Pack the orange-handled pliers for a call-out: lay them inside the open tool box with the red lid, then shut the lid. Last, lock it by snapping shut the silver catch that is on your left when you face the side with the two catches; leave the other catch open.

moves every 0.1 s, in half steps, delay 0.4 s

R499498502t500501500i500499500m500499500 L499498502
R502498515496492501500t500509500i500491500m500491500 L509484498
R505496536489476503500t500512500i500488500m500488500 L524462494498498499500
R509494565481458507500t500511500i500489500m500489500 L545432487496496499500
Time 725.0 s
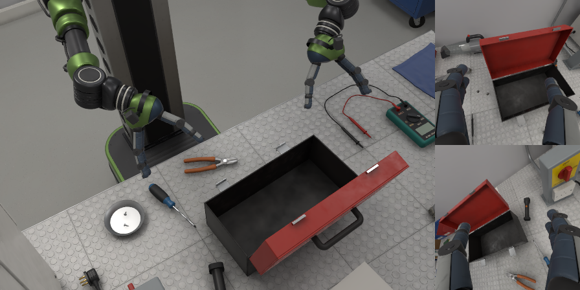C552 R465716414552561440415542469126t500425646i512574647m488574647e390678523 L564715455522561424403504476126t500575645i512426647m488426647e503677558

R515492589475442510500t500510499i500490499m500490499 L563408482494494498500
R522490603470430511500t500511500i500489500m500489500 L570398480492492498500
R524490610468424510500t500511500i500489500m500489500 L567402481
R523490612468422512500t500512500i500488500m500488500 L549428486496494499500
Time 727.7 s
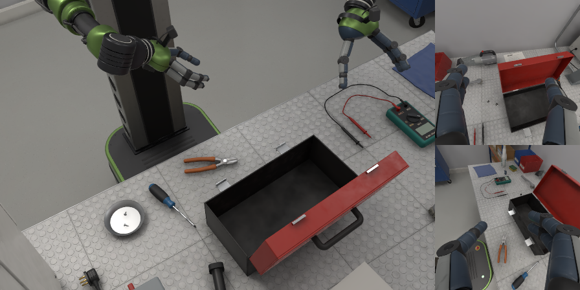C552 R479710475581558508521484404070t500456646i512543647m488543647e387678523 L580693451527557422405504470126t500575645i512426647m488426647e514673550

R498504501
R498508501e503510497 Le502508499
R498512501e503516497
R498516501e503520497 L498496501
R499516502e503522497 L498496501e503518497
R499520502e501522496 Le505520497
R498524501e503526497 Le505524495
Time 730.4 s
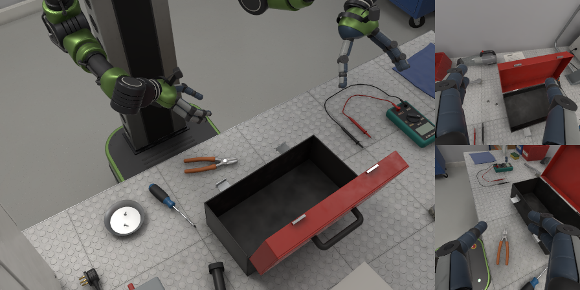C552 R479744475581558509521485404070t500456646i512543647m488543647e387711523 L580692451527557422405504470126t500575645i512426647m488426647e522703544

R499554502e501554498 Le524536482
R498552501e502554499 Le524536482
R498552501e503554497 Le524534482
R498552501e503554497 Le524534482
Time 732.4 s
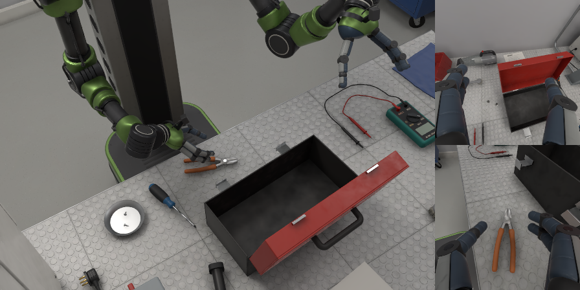C552 R479789475581559508521485404070t500456646i512543647m488543647e387756523 L580692451527557422405504470126t500575645i512426647m488426647e542730529

R498526499e503528497 Le511510491
R498524499e503524497 Le510508492
R498520501e501520498
R499516502e501516498 L498500501
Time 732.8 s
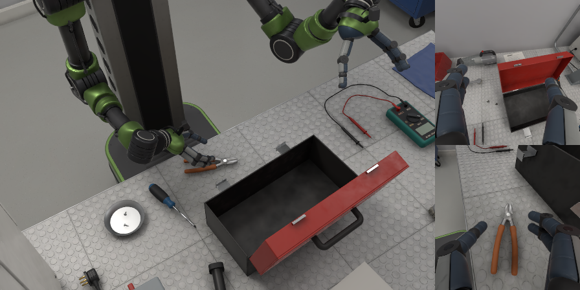C552 R479795475581558508521485404070t500456646i512543647m488543647e387763523 L580693451526557422405504470126t500575645i512426647m488426647e545733527

R499512502e501514498
R499510502e503510497
Re503508497
hold
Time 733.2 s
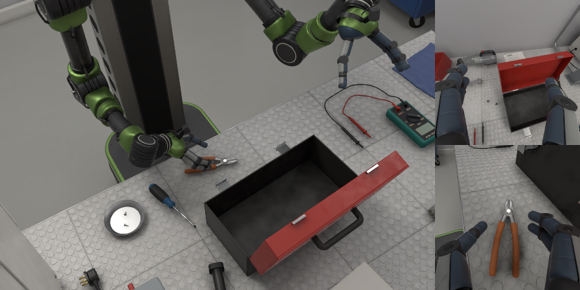C552 R479799475581558508521485404070t500456646i512543647m488543647e387767523 L580693451526557422405504470126t500575645i512426647m488426647e547734526

hold
hold
R498502499t500501500i500499500m500499500
R504510501t500502500i500498500m500498500
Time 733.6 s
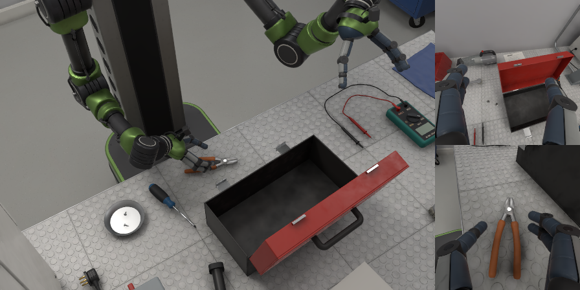C552 R479801475581558508521485404070t500456646i512543647m488543647e387769523 L580693451527557422405504470126t500575645i512426647m488426647e548735525

R510518501499502502500t500509499i500493499m500493499
R510526501t500502500i500498500m500498500
R506532500t500509499i500493500m500493500
R502530501t500498500i500501500m500501500
R500524500t500498500i500501500m500501500
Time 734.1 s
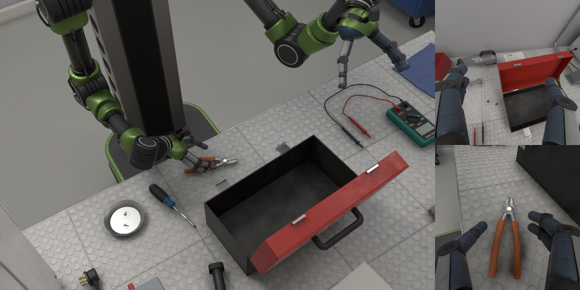C552 R479802475581558508521485404068t500457646i512542647m488542647e387769523 L580693451526557422405504470126t500575645i512426647m488426647e548735525

hold
R498506501
hold
hold
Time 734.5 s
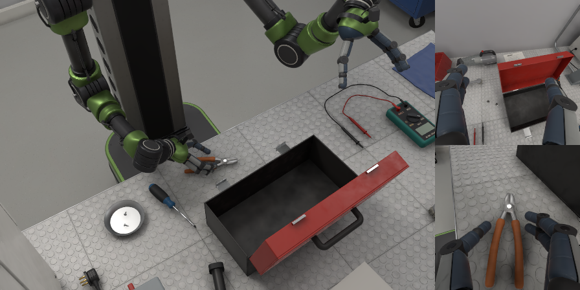C552 R481807475580559508521485403056t500464645i512537646m488537646e387770522 L580693451526557422405504470126t500575645i512426647m488426647e548735525

Rt500508500i500492500m500492500
Rt500512500i500488500m500488500
Rt500512500i500488500m500488500
Rt500512500i500488500m500488500
Rt500500501i500496500m500499500
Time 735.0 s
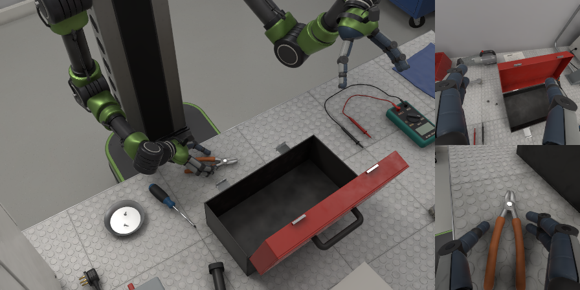C552 R481808475580559508521485403061t500461645i512539646m488539646e387769522 L580693451527557422405504470126t500575645i512426647m488426647e548735525

Rt500508498i500496499m500492498
Rt500518494i500491497m500485496
Rt500524491i500486495m500479494
R503486503
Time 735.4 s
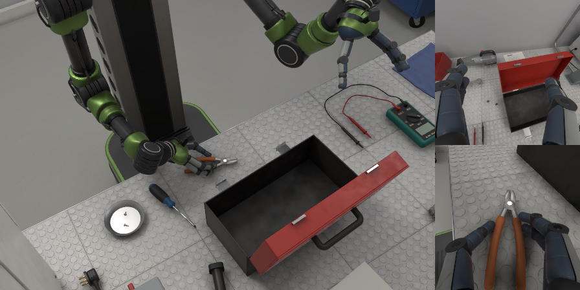C552 R481808475580559508521485403040t500471646i512525647m488531647e387770522 L580693451526557422405504470126t500575645i512426647m488426647e548735525

R511460507t500523492i500491497m500474493
R522426516501500498500t500520493m500471492
R533396523501500496500m500469491
R536376528t500518494m500468491
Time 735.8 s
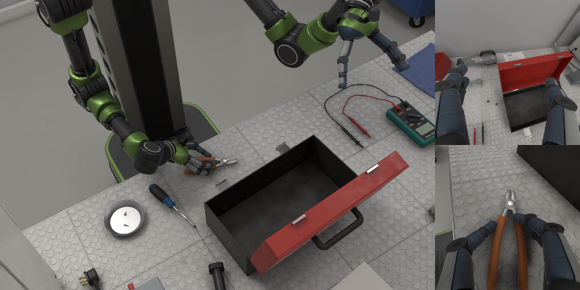C552 R481808475580559508521485403031t500475644i512514643m488533647e387769522 L580693451526557422405504470126t500575645i512426647m488426647e548735525

R534364526500500494500
R525366521
R519378515
R511408511501500496500
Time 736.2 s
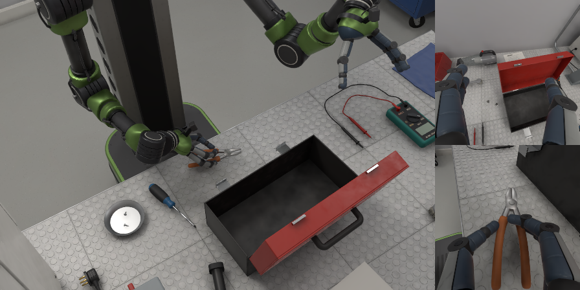C552 R485796477581559508520485403027t500478644i512508641m488535648e387770521 L580693451526557422405504470126t500575645i512426647m488426647e548735525

R507446506
hold
hold
hold
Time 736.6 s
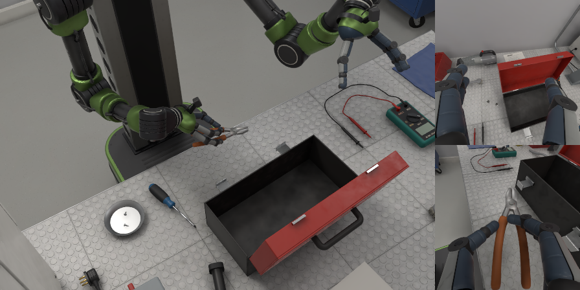C552 R489775481582557507520484403027t500477644i512508641m488535648e389770518 L580693451526557422405504470126t500575645i512426647m488426647e548735525

hold
R517496482
R540492459
R566488431
R584488413
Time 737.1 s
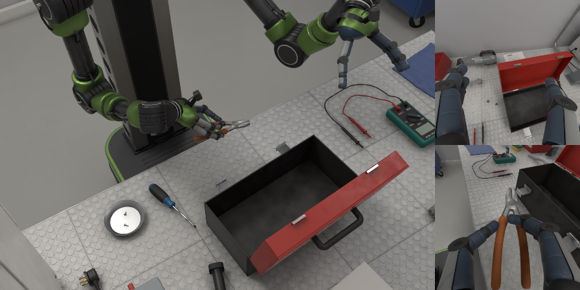C552 R490771481582556507519484403027t500477644i512508641m488535648e391770516 L580693451526557422405504470126t500575645i512426647m488426647e548735525

R593486403499500502500
R598486400
R598486400499500504500
R598488400498502506500
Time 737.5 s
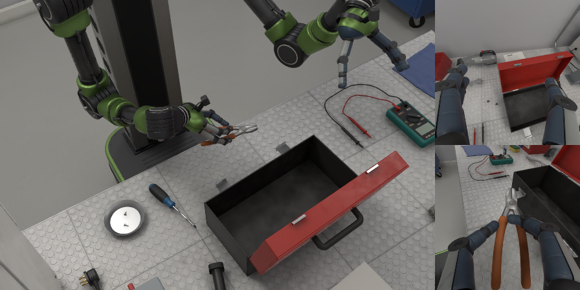C552 R497770474582556508520484403027t500477644i512508641m488535648e397770510 L580693451527557422405504470126t500575645i512426647m488426647e548735525

R598490400497502510500
R598496400497502512500t500517494m500468490
R597514404499500512500
R592540413499500512500
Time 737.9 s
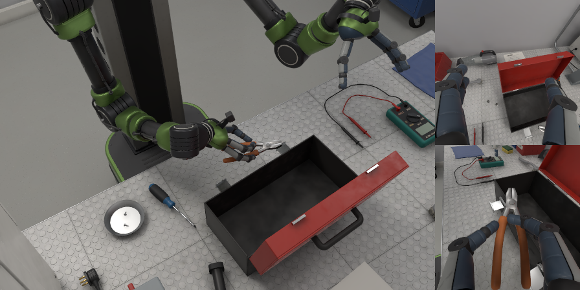C552 R514768457581558508520485403027t500477644i512508641m488535648e413766494 L580693451527557422405504470126t500575645i512426647m488426647e548735525

R578574434
R562602457498502506500
R543624479497502503500
R529632493
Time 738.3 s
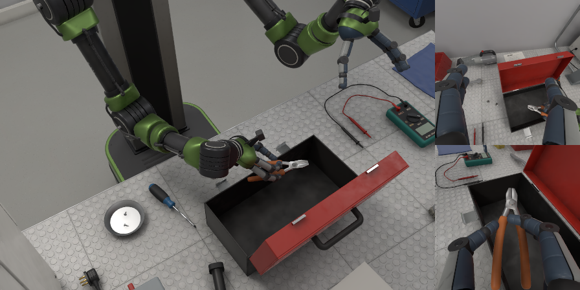C552 R531769440578563508521486403027t500477644i512508641m488535648e429756478 L580693451527557422405504470126t500575645i512426647m488426647e548735525

R518628501
R512616503
R505588504
R501562504
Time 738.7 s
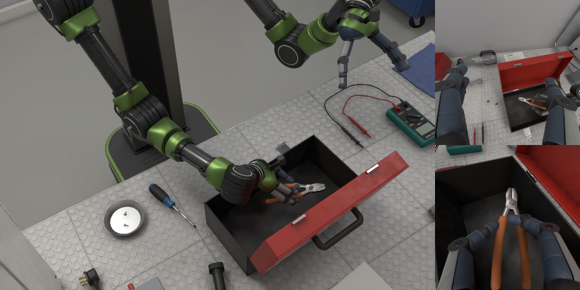C552 R542786432575565508521487403027t500477644i512508641m488535648e439747471 L580693451527557422405504470126t500575645i512426647m488426647e548735525

R497532503
hold
R496502501
hold
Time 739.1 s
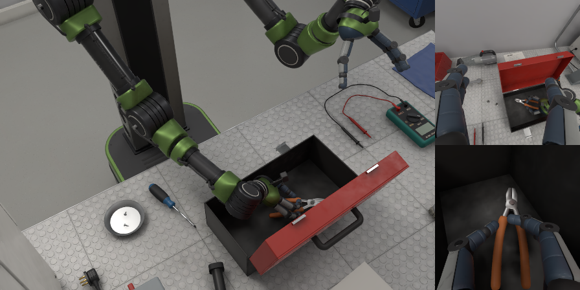C552 R544805433575565507521486403027t500477644i512508641m488535648e444743468 L580693451527557422405504470126t500575645i512426647m488426647e548735525

hold
R498498501500500500500 L498498499
hold
hold
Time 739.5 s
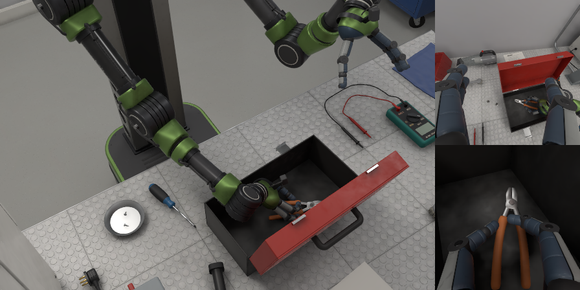C552 R544807433575565507521485403027t500477644i512508641m488535647e445741467 L580693451527557422405504470126t500575645i512426647m488426647e548735525

hold
Rt500514496m500474493
Rt500506499m500488498
Rt500499500i500501500m500501500
R498500501t500499500i500502500m500502500
Rt500498499i500504500m500503500
R498498499t500497500i500505501m500503500
